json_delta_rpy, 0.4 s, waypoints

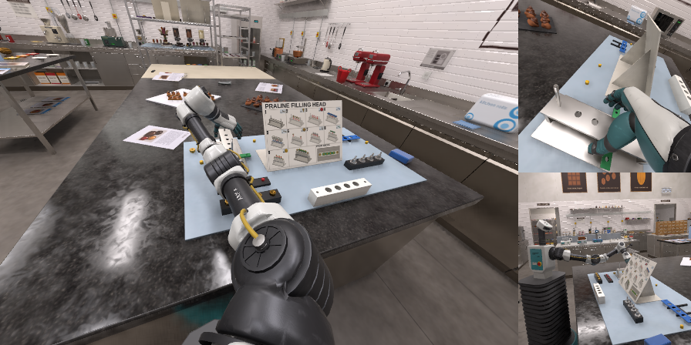R 369 -776 124, 17 -26 -95, -84 -54 0, 86, tips 15 -4 124, 21 97 126, 4 98 126, -12 98 122, -28 98 105. Base. Head -75 38. Camera 51 -90 506, 16 -76 -63, -96 -26 7

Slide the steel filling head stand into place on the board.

{"arm": {"position": {"x": -3.8, "y": 0.4, "z": -23.5}, "rotation": {"roll": 0.2, "pitch": 0.6, "yaw": 0.5}, "thumb": {"thumb_x": 0.1, "thumb_y": 0.0, "thumb_z": 0.1}, "index": {"index_x": 0.0, "index_y": 0.1, "index_z": 0.0}, "middle": {"middle_x": 0.0, "middle_y": 0.9, "middle_z": -0.3}, "ring": {"ring_x": -0.1, "ring_y": 0.4, "ring_z": 0.0}, "little": {"little_x": 0.0, "little_y": 0.2, "little_z": 0.4}}}
